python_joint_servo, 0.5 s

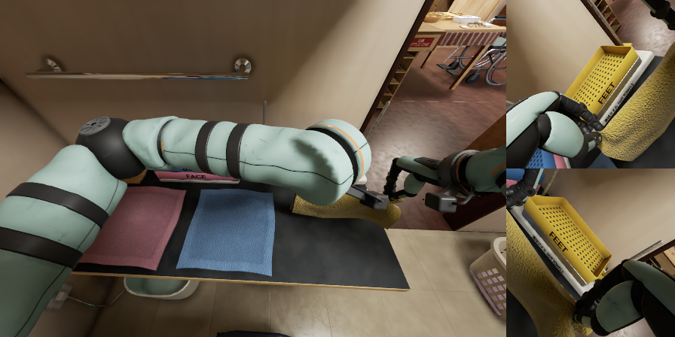R joints 67 99 -40 140 94 -79 85, 461 -260 149, 0 1 -100, 99 11 0, 0, tips 14 28 104, 18 38 104, 5 40 106. L joints 104 25 -65 110 99 -126 135, 464 -88 148, 0 0 -100, -99 17 0, 0, tips 13 -41 101, 21 -49 105, 4 -52 104. Torso joints 128. Base. Head 3 32. Camera 232 3 469, 66 5 -75, 5 -100 -2
right.servo_j([1.172, 1.735, -0.694, 2.437, 1.638, -1.376, 1.480])
right.gripper.move(0.000)
right.move_thumb(0.014, 0.028, 0.104)
right.move_index(0.018, 0.038, 0.104)
right.move_middle(0.005, 0.040, 0.106)
left.servo_j([1.822, 0.433, -1.135, 1.918, 1.727, -2.193, 2.360])
left.gripper.move(0.000)
left.move_thumb(0.013, -0.041, 0.101)
left.move_index(0.021, -0.049, 0.105)
left.move_middle(0.004, -0.052, 0.104)
torso.move(0.128)
base.move(0.000, 0.000, 0.000)
head.move(0.054, 0.559)

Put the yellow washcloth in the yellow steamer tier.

right.servo_j([1.239, 1.596, -0.709, 2.333, 1.620, -1.470, 1.467])
right.move_thumb(0.016, 0.055, 0.092)
right.move_index(0.015, 0.021, 0.095)
right.move_middle(0.004, 0.031, 0.100)
left.servo_j([1.817, 0.473, -1.111, 1.883, 1.683, -2.182, 2.285])
left.move_thumb(0.016, -0.057, 0.092)
left.move_index(0.017, -0.034, 0.098)
left.move_middle(0.004, -0.049, 0.102)
head.move(0.054, 0.557)
